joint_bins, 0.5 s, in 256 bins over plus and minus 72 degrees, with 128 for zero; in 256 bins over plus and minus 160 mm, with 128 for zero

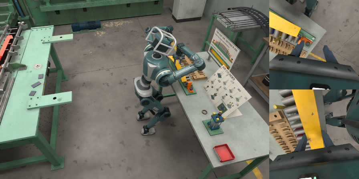R joints 122 13 -87 115 -58 87 12, 267 18 1030, 1 -1 -100, -100 1 -1, 50. L joints 136 79 -94 132 -53 113 -99, 251 301 1061, -1 0 -100, -35 94 0, 66. Torso joints 308. Base. Camera -473 -1332 2229, 14 67 -73, 98 -22 -1

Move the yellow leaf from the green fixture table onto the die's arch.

124 127 124 119 123 130 120 92 128 128 128 128 128 128 128 152 128 128 128 128
